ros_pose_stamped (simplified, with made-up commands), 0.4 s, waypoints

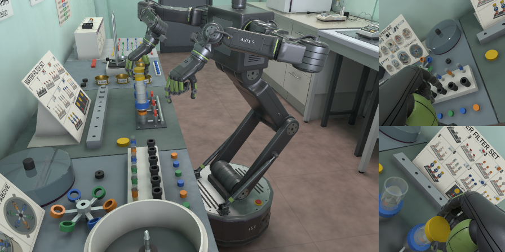R 458 -83 961, 1 2 -100, 100 -1 1, 38, tips 12 21 124, 21 74 126, 3 73 126, -12 66 122, -28 68 109. L 440 329 1012, -1 0 -100, -100 1 1, 46, tips 15 -5 124, 15 -88 125, 6 -44 74, -10 -40 66, -21 -38 59. Base. Camera 822 1194 1409, -38 -80 -47, -90 43 1
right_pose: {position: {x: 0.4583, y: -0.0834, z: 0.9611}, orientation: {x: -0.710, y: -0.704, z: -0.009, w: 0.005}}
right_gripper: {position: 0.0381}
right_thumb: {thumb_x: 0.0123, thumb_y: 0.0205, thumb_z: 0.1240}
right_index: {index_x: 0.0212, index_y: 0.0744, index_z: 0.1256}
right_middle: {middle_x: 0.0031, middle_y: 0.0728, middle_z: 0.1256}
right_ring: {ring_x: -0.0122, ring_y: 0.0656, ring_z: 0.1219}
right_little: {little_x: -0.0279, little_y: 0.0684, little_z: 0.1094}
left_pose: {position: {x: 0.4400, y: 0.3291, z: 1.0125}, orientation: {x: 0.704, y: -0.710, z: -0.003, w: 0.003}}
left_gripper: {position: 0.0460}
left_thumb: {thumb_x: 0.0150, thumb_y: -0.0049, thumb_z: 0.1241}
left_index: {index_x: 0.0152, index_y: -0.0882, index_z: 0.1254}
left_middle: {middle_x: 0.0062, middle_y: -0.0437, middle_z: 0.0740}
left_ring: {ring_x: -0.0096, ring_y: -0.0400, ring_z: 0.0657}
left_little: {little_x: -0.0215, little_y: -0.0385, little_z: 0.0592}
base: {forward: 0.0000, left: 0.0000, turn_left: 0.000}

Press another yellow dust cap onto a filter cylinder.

right_pose: {position: {x: 0.4568, y: -0.0832, z: 0.9663}, orientation: {x: -0.710, y: -0.704, z: -0.005, w: 0.009}}
right_gripper: {position: 0.0237}
right_thumb: {thumb_x: 0.0192, thumb_y: 0.0645, thumb_z: 0.1058}
right_index: {index_x: 0.0199, index_y: 0.0465, index_z: 0.1175}
right_middle: {middle_x: 0.0045, middle_y: 0.0573, middle_z: 0.1205}
right_little: {little_x: -0.0279, little_y: 0.0683, little_z: 0.1094}
left_pose: {position: {x: 0.4397, y: 0.3292, z: 1.0128}, orientation: {x: 0.704, y: -0.710, z: -0.003, w: 0.003}}
left_gripper: {position: 0.0461}
left_thumb: {thumb_x: 0.0150, thumb_y: -0.0050, thumb_z: 0.1241}
left_index: {index_x: 0.0150, index_y: -0.0891, index_z: 0.1256}
left_middle: {middle_x: 0.0063, middle_y: -0.0431, middle_z: 0.0739}
left_ring: {ring_x: -0.0097, ring_y: -0.0399, ring_z: 0.0657}
left_little: {little_x: -0.0214, little_y: -0.0383, little_z: 0.0593}
base: {forward: 0.0004, left: 0.0003, turn_left: 0.000}
